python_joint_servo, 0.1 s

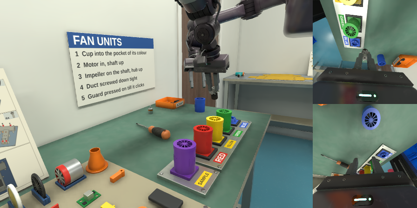R joints 88 45 -104 97 -67 20 19, 440 -132 147, -23 35 -91, -83 -56 0, 42. L joints 93 26 -109 120 -51 -7 90, 340 -41 158, -1 -38 -92, 100 -1 0, 14. Torso joints 797. Base. Camera 115 636 281, 57 -78 -25, -81 -58 -4
right.servo_j([1.545, 0.781, -1.815, 1.693, -1.168, 0.356, 0.340])
right.gripper.move(0.042)
left.servo_j([1.622, 0.455, -1.904, 2.100, -0.883, -0.123, 1.566])
left.gripper.move(0.014)
torso.move(0.797)
base.move(0.000, 0.000, 0.000)

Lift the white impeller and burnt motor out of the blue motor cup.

right.servo_j([1.430, 0.859, -1.720, 1.738, -1.037, 0.399, 0.513])
left.servo_j([1.553, 0.703, -1.932, 2.104, -0.685, -0.057, 1.296])
left.gripper.move(0.007)
